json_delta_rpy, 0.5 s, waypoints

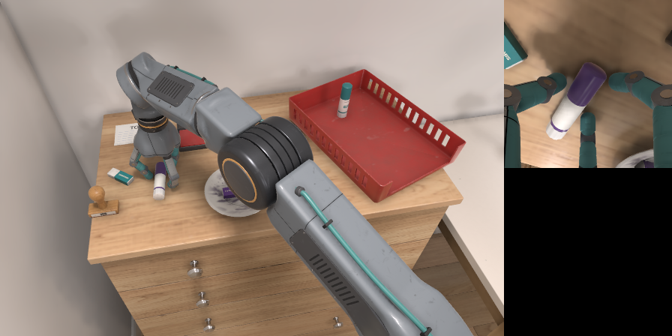R 631 371 17, 1 4 -100, -8 -100 -4, 50, tips 0 -33 147, 28 16 147, -29 16 147. Camera 6 273 682, 67 -11 -74, -18 -98 -1

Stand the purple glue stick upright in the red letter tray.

{"arm": {"position": {"x": -0.4, "y": 0.2, "z": -0.8}, "rotation": {"roll": -0.1, "pitch": 0.1, "yaw": 0.0}, "grip": 0.26, "thumb": {"thumb_x": 0.0, "thumb_y": 7.3, "thumb_z": 0.0}, "index": {"index_x": -5.5, "index_y": -2.8, "index_z": 0.0}, "middle": {"middle_x": 6.5, "middle_y": -3.9, "middle_z": 0.0}}}
